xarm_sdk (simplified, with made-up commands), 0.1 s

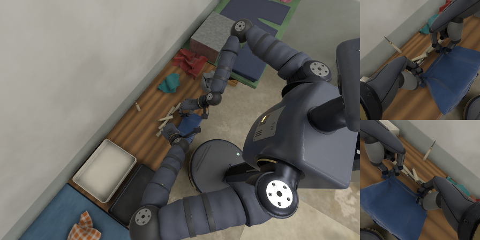R 433 -13 36, 0 18 -98, 97 24 4, 0, tips 16 44 122, 23 56 125, 6 55 124, -10 43 56, -22 42 51. L 433 105 36, -3 -18 -98, -92 40 -4, 0, tips 17 -45 122, 24 -57 126, 5 -52 124, -10 -43 56, -22 -42 51. Base. Camera 311 347 876, 14 -35 -92, -85 -52 7
right.set_servo_cartesian([433.2, -13.4, 35.5, 177.5, -9.9, 104.4])
right.set_gripper_position(0)
right.move_thumb(16.5, 44.2, 121.7)
right.move_index(23.0, 55.9, 124.7)
right.move_middle(5.9, 54.8, 123.8)
right.move_ring(-9.8, 43.2, 56.0)
right.move_little(-22.1, 41.8, 50.9)
left.set_servo_cartesian([432.8, 105.2, 35.7, -177.6, -10.1, -113.9])
left.set_gripper_position(0)
left.move_thumb(16.6, -44.9, 122.1)
left.move_index(23.6, -56.6, 125.8)
left.move_middle(5.1, -52.5, 123.9)
left.move_ring(-9.9, -43.3, 55.7)
left.move_little(-21.8, -41.7, 50.9)
base.move(0.0, 0.0, 0.0)

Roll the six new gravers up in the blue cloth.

right.set_servo_cartesian([455.4, -14.4, 19.4, 178.5, -10.0, 104.2])
right.move_thumb(17.6, 58.4, 115.5)
right.move_index(22.2, 46.8, 121.6)
right.move_middle(5.2, 47.8, 120.5)
right.move_ring(-9.9, 43.4, 55.8)
right.move_little(-21.9, 41.8, 50.9)
left.set_servo_cartesian([453.9, 105.2, 19.5, -178.7, -10.2, -113.7])
left.set_gripper_position(1)
left.move_thumb(18.0, -60.6, 115.1)
left.move_index(21.4, -44.7, 121.3)
left.move_middle(5.0, -45.0, 119.3)
left.move_ring(-10.3, -42.9, 55.6)
left.move_little(-21.1, -40.8, 51.5)
